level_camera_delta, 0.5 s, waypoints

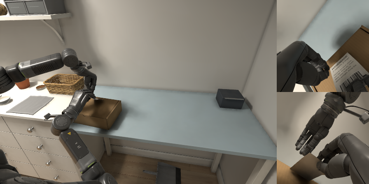R -278 419 683, 29 47 83, 11 -88 46, 0, tips 16 41 124, 22 52 125, 4 51 124, -13 49 121, -28 50 109. L -286 422 759, -9 98 -16, -49 -18 -85, 0, tips 15 -41 124, 21 -51 126, 4 -50 125, -12 -50 122, -28 -90 109. Base. Camera 567, -2 50 86, 100 4 0

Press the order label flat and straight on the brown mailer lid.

R494534480500500503500t501511496i498492497m501495497r500500500l500500500 L525535485502499499501t500497499i500504498m500501500r500499500l500500500 B500500500
